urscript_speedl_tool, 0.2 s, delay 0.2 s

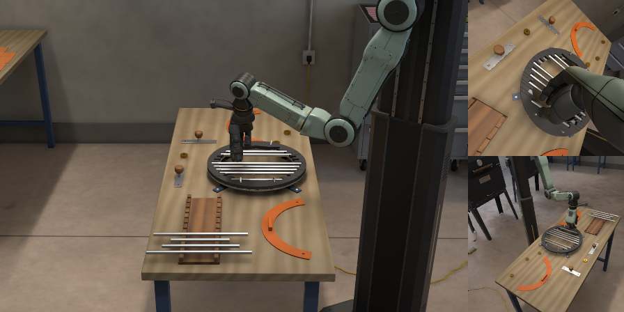R 6 1018 2002, 0 91 -42, -1 42 91, 15, tips 19 39 149, 31 73 150, 8 73 150, -13 48 79. Base. Camera 1140, 0 45 89, 100 0 0

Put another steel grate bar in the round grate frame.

speedl(in_tool([0.099, -0.204, 0.087, -0.15, -0.01, 0.01]), a=5)
rq_move(221)
set_thumb([0.000, 0.000, 0.000])
set_index([0.000, 0.000, 0.000])
set_middle([0.000, 0.000, 0.000])
set_ring([0.000, 0.000, 0.000])
set_base([0.000, 0.000, 0.00])
